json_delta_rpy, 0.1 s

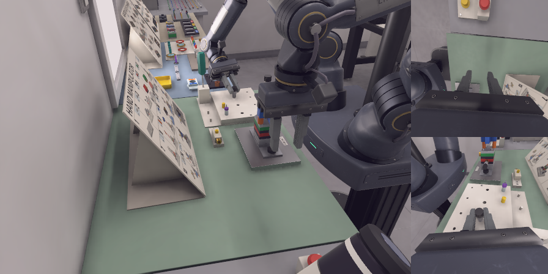R 355 -249 838, -24 83 -50, 96 27 0, 17. L 380 305 983, 0 0 -100, 100 0 0, 36. Base. Camera 587 753 1323, -10 -82 -56, -99 14 -4

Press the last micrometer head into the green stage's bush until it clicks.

{"right": {"position": {"x": -3.1, "y": 7.0, "z": 7.2}, "rotation": {"roll": -0.8, "pitch": -2.3, "yaw": 0.3}, "grip": 0.00}}
